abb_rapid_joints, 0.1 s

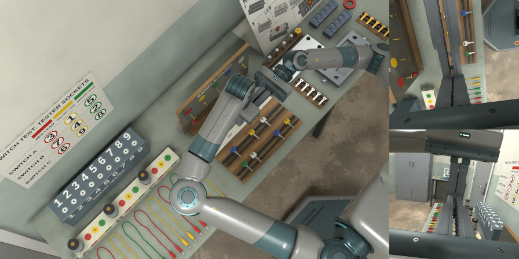R joints 54 35 -52 109 -57 37 128, 569 54 352, 0 100 0, 100 0 0, 6. L joints 99 25 -80 102 101 -101 -12, 568 79 321, 0 0 -100, -100 0 0, 1. Torso joints 748. Base. Camera 185 508 1813, 30 -19 -94, -71 -70 -8
T_ROB_R: MoveAbsJ [53.6,34.8,-52.3,109.0,-56.7,36.8,127.8], vmax, fine, tool0;
T_ROB_R: g_MoveTo 5.9;
T_ROB_L: MoveAbsJ [98.9,25.5,-80.4,102.1,100.7,-101.5,-11.8], vmax, fine, tool0;
T_ROB_L: g_MoveTo 1.1;
Set_torso [748.4];
Set_base [0.0,0.0,0.0];

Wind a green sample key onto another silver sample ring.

T_ROB_R: MoveAbsJ [52.5,34.7,-51.3,108.9,-55.8,37.0,126.6], vmax, fine, tool0;
T_ROB_R: g_MoveTo 0.0;
T_ROB_L: MoveAbsJ [98.9,25.4,-80.3,102.0,100.7,-101.4,-11.8], vmax, fine, tool0;
T_ROB_L: g_MoveTo 0.0;
